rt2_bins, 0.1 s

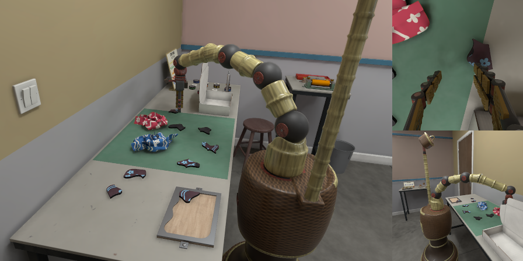R 552 -588 53, 0 0 -100, 13 -99 0, 66. Base. Camera 346 977 653, 5 -90 -43, -100 -8 5

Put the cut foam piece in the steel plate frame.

0 134 119 130 128 128 138 127 128 128 128
